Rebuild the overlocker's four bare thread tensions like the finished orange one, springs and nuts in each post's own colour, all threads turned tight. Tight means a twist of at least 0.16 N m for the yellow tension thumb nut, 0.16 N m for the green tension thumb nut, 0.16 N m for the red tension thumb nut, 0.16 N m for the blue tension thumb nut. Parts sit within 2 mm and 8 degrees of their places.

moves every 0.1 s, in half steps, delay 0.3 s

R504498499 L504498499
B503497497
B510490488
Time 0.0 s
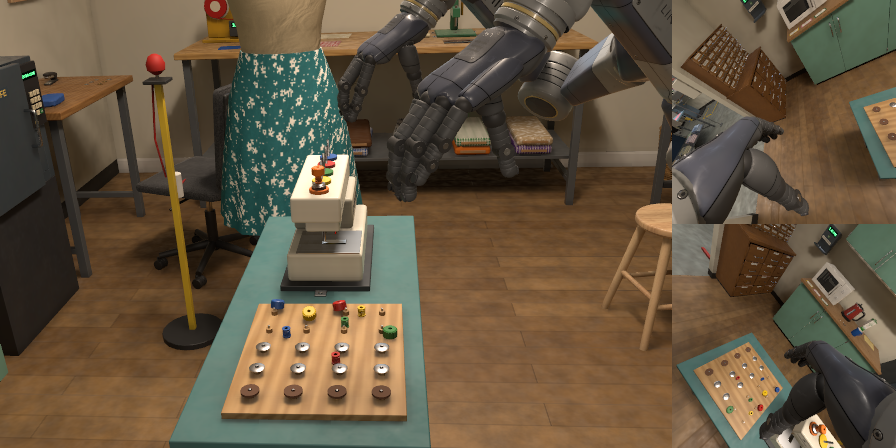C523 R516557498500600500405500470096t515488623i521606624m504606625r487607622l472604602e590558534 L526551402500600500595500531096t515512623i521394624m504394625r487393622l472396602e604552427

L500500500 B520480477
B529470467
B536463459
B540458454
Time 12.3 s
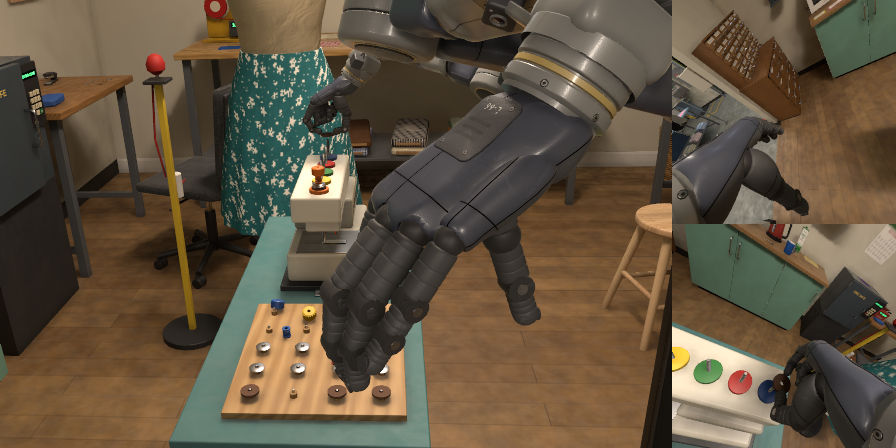C523 R491601620496599488403499524014t517526607i518565608m507545563r490543556l478542551e577562573 L512550334500600500595500531096t515512623i521394624m504394625r487393622l472396602e513512407

hold
hold
R505496495
hold
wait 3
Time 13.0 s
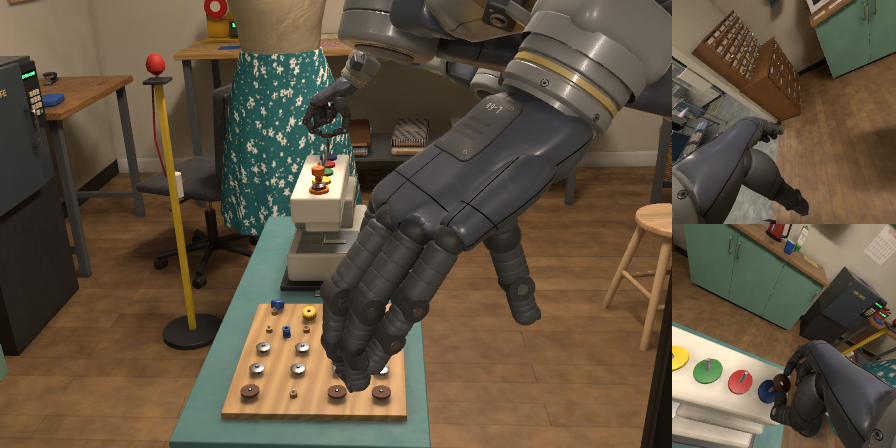C523 R491600619497599488403500524014t517526607i518565608m507545563r490543556l478542551e577562573 L512550334500600500595500531096t515512623i521394624m504394625r487393622l472396602e513512407

R500500498
R500502498
R501506498
R503508497
R503510497
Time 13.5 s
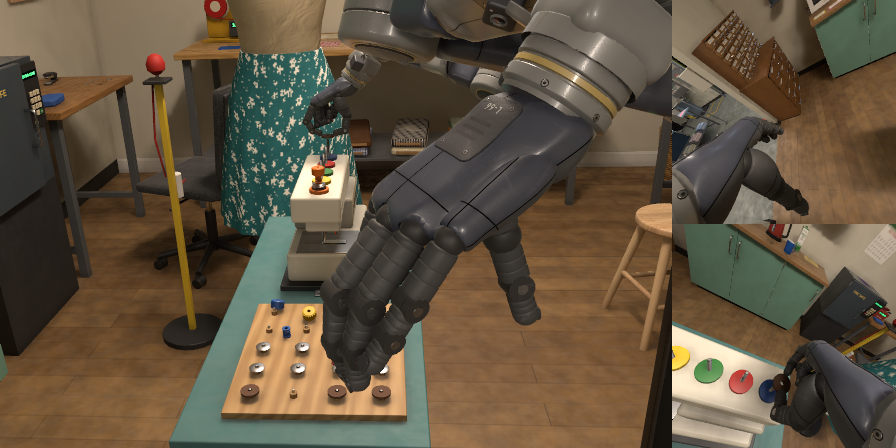C523 R490601619497599488403499524014t517526607i518565608m507545563r490543556l478542551e577562573 L512550334500600500595500531096t515512623i521394624m504394625r487393622l472396602e513512407

R503510497
R501508498
R501508498
R501508498
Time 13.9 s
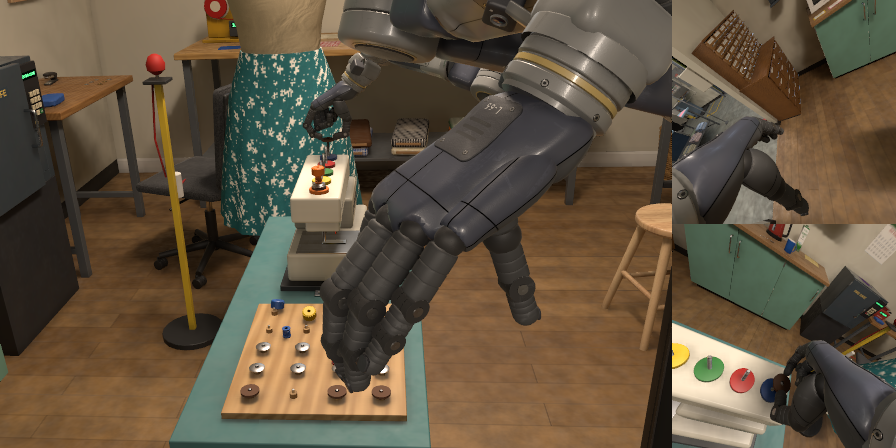C523 R491603619497599488403500524014t517526607i518565608m507545563r490543556l478542551e577563572 L512550334500600500595500531096t515512623i521394624m504394625r487393622l472396602e513512407

R502508500
R502508500500500500500
R501510498
R501510498
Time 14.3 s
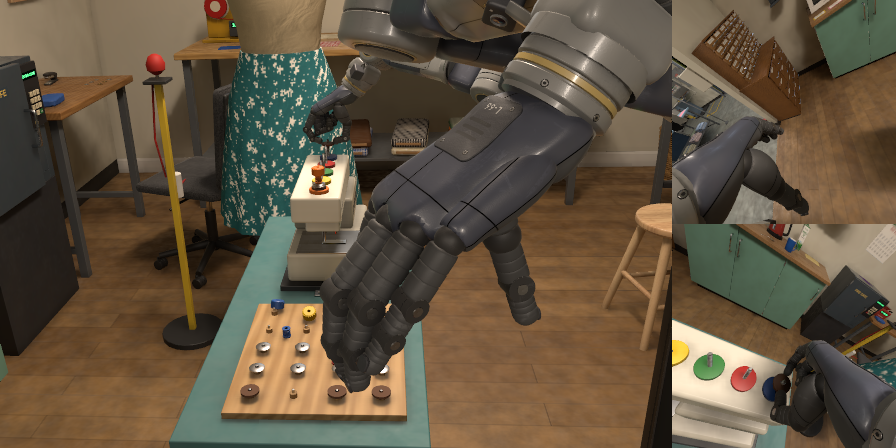C523 R491606619497599488403500524014t517526607i518565608m507545563r490543556l478542551e576564572 L512550334500600500595500531096t515512623i521394624m504394625r487393622l472396602e513512407

R501510498
R503510497
R503508497
R501508498
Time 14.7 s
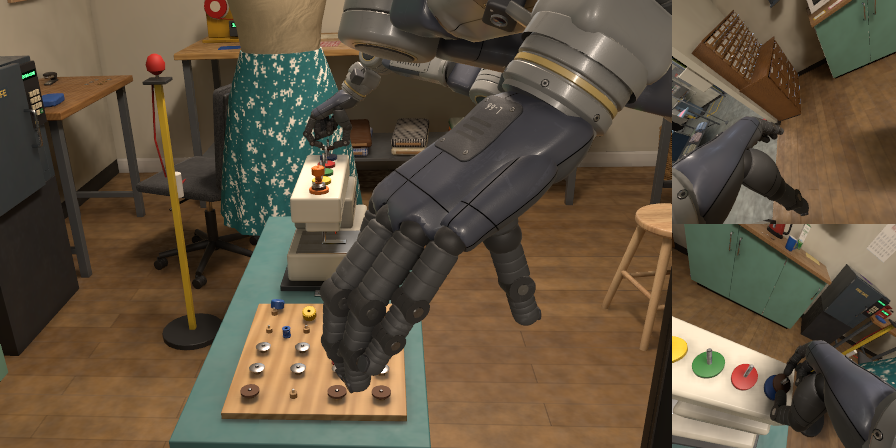C523 R491608619497599488403500524014t517526607i518565608m507545563r490543556l478542551e576565571 L512550334500600500595500531096t515512623i521394624m504394625r487393622l472396602e513512407

R501508498
R501508498
hold
hold
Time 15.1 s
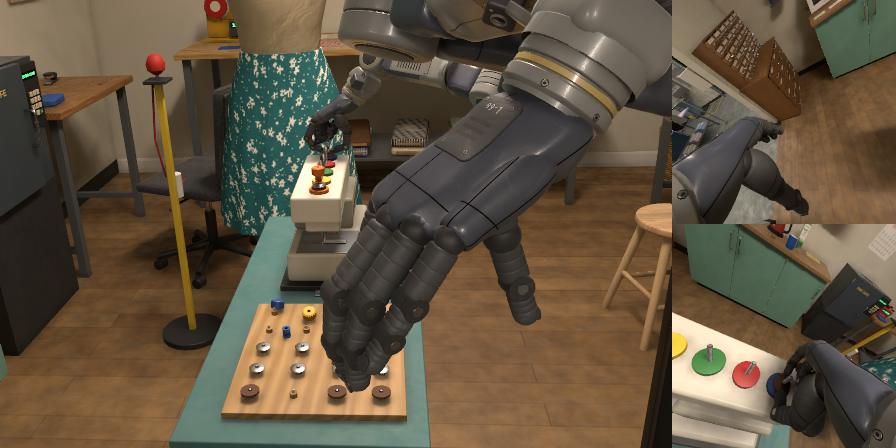C523 R491611619497599488403500524014t517526607i518565608m507545563r490543556l478542551e576566570 L512550334500600500595500531096t515512623i521394624m504394625r487393622l472396602e513512407

Ri501489495m500500499
Rt500504498i500495498
R504496499t500499500i501500500m500500501
R502490500t500498500i501502500m500500501
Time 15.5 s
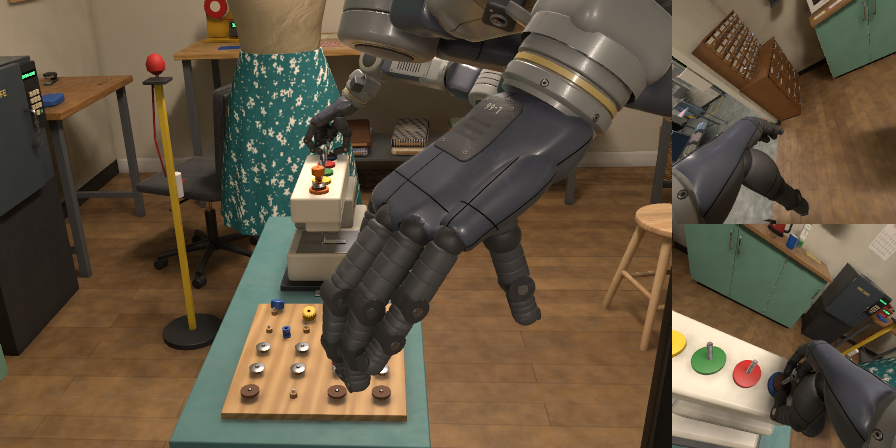C523 R491612619497599488403500524014t517526607i518565608m507545563r490543556l478542551e576566570 L512550334500600500595500531096t515512623i521394624m504394625r487393622l472396602e513512407

R501484498t500496501i500503500
R501474498t499494500i499508500m500499502r500499502l500499501
R503460497t499494499i498508499m500499505r500497503l500499503e505482511
R502440493m500500506r500498506l501498506e508474515
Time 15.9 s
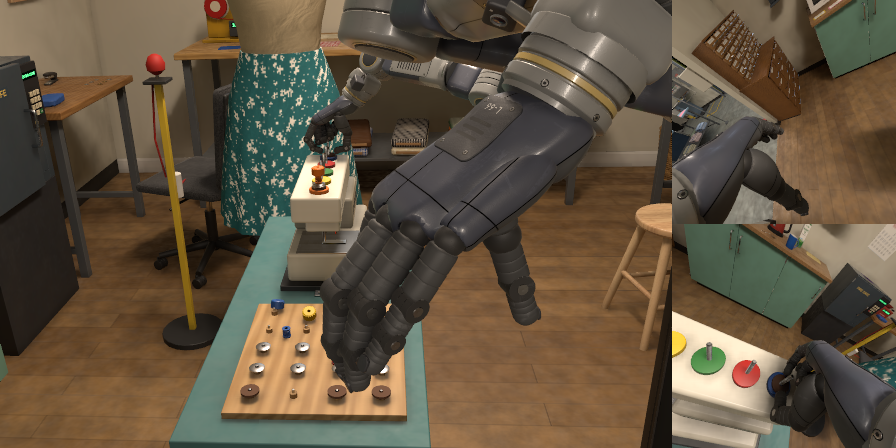C523 R491610619497599488403500524017t517524608i518567608m507545564r490543556l478542551e576566571 L512550334500600500595500531096t515512623i521394624m504394625r487393622l472396602e513512407

R504430483t500499499m500500506r500500504
R504444450m500500505r500500503l500500502
R504470410500502500500m500500504r500500502l500500502
R506486391r500500502e539536484
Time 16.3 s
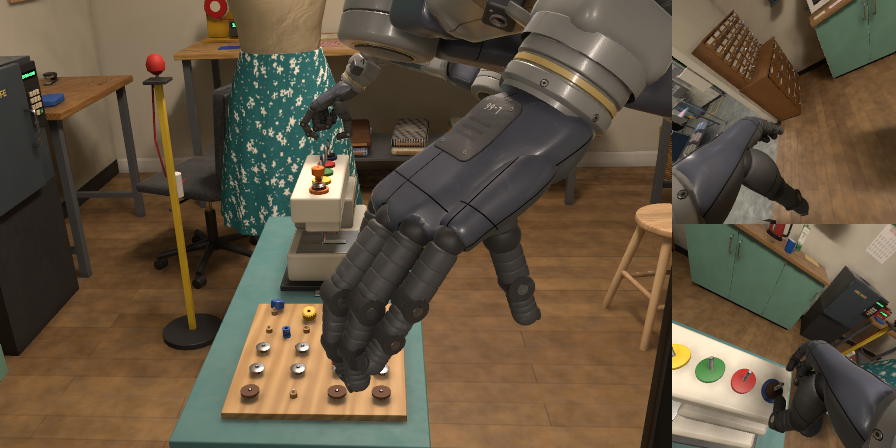C523 R491599618497599488403500524026t516519606i516575608m507544570r490541562l479539556e578562573 L512550334500600500595500531096t515512623i521394624m504394625r487393622l472396602e513512407

R505492387r500500502e533532483
R505496387498502499500r500500502l500500502e524530480
R503498390e517530479
R503500390500502500500r500500501l501500501e511530479
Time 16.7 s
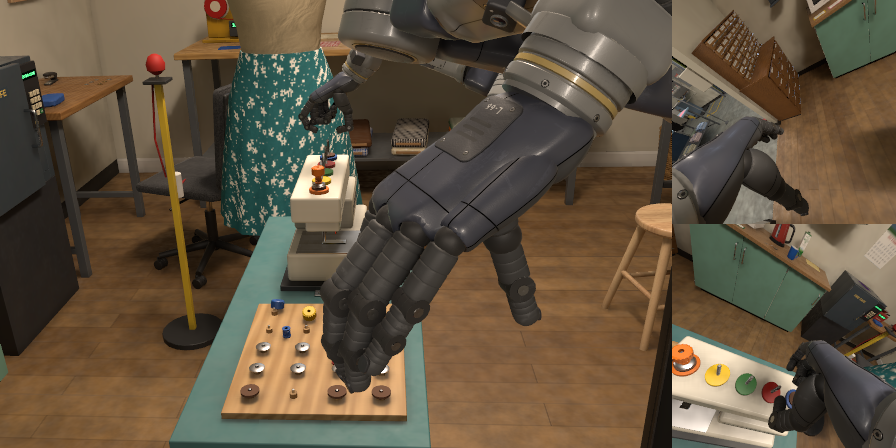C523 R491595596496599488403499525025t516519606i516575608m507544574r490541564l478539558e586569570 L512550334500600500595500531096t515512623i521394624m504394625r487393622l472396602e513512407

R505502389500502500500e507530480
R505506389500502500500e501528479
R506512391498504500500e496528476
R504516392
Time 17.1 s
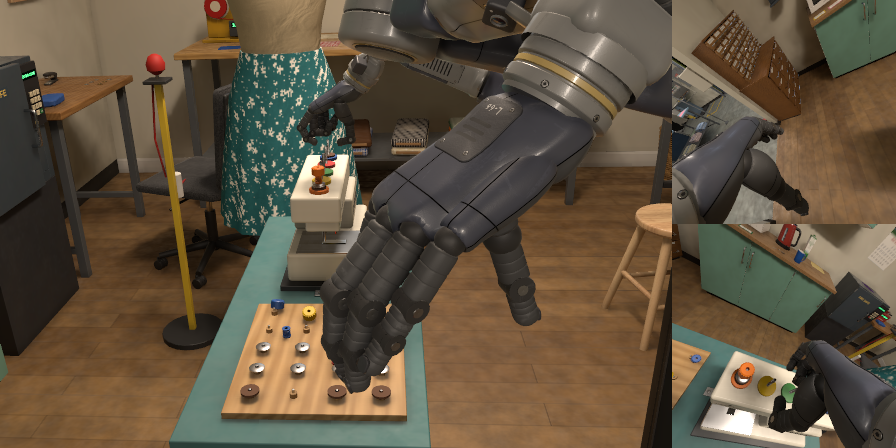C523 R491595569496599488404499527025t516519606i516575608m507544574r490541566l479539559e590576565 L512550334500600500595500531096t515512623i521394624m504394625r487393622l472396602e513512407

R504522394500502498500
R504528394500504498500
R503532396e485532467
R503536398500502500500e485530465
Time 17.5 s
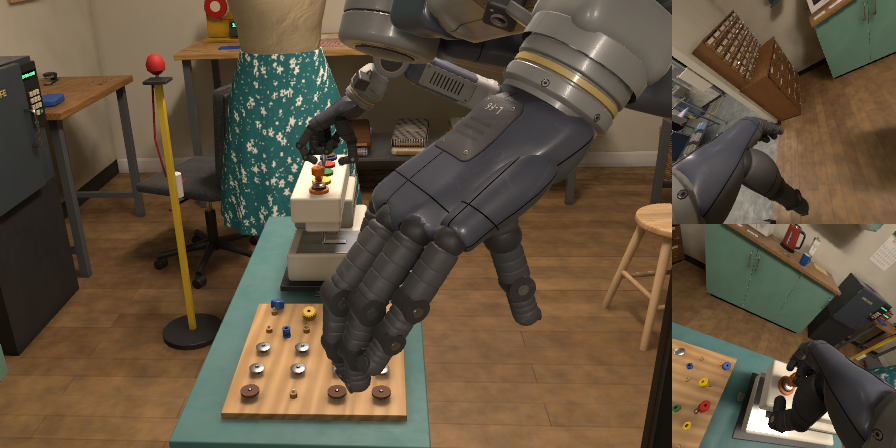C523 R492599546496599488405500530025t516519606i516575608m507544574r490541566l479539559e589583558 L512550334500600500595500531096t515512623i521394624m504394625r487393622l472396602e513512407

R505540398500502500500e484532461
R506546400500504500500e485534456
R505548404500504500500
R503552406500504500500
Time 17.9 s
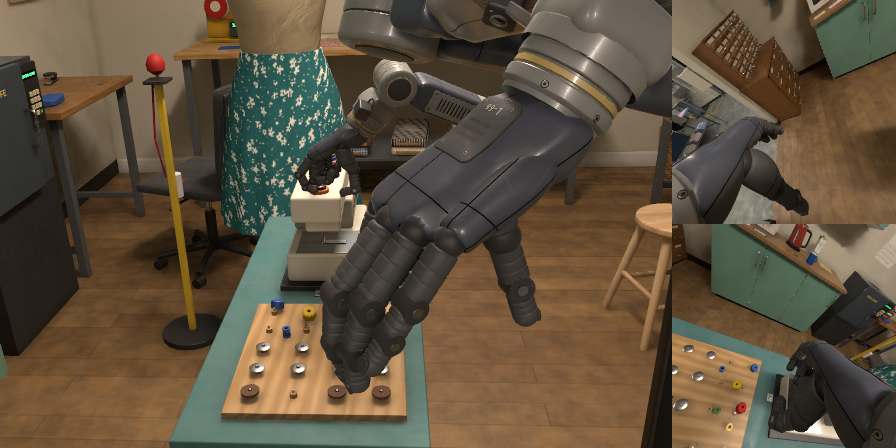C523 R492608524496599488405500532025t516519606i516575608m507544574r490541566l479539559e586590550 L512551334500600500595500531096t515512623i521394624m504394625r487393622l472396602e513512407

R503556406
R504558408500502500500
R504560410500504500500e489522455
R504560410e490520453
